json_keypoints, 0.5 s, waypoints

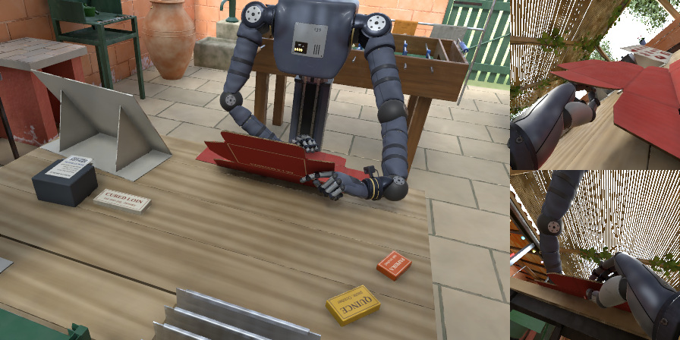R 335 110 782, 74 67 0, 0 0 100, 14, tips 15 33 124, 21 62 125, 4 60 125, -12 61 122, -28 63 109. L 675 178 828, 36 -72 -60, -27 54 -80, 0, tips 33 -78 94, 29 -109 121, 6 -41 64, -9 -37 59, -22 -38 55. Base. Camera 1536 272 1422, -81 -26 -52, -33 94 5
{"right": {"points": [246.5, 29.2, 781.7, 335.5, 109.8, 765.4, 335.4, 109.8, 799.0], "thumb": [15.1, 32.6, 124.3], "index": [20.9, 62.1, 125.2], "middle": [4.0, 60.3, 125.4], "ring": [-12.4, 61.0, 121.7], "little": [-27.6, 63.1, 109.2]}, "left": {"points": [632.1, 263.5, 900.0, 672.4, 183.0, 820.1, 677.8, 172.3, 836.1], "thumb": [32.8, -78.4, 94.1], "index": [28.5, -109.3, 121.3], "middle": [5.5, -40.6, 63.6], "ring": [-9.4, -37.2, 58.9], "little": [-21.8, -37.8, 54.9]}, "base": [0.0, 0.0, 0.000]}

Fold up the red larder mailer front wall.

{"right": {"points": [246.4, 29.2, 781.8, 335.4, 109.7, 770.2, 335.3, 109.6, 794.0], "thumb": [14.7, 37.2, 124.3], "index": [20.9, 57.8, 125.7], "middle": [4.0, 55.1, 125.7], "ring": [-12.4, 53.0, 121.8], "little": [-27.7, 55.0, 109.3]}, "left": {"points": [632.0, 263.0, 900.1, 672.3, 182.5, 820.1, 677.7, 171.8, 836.1], "thumb": [32.7, -77.5, 94.0], "index": [28.4, -109.5, 121.2], "little": [-21.5, -37.5, 55.2]}, "base": [0.1, 0.0, 0.000]}
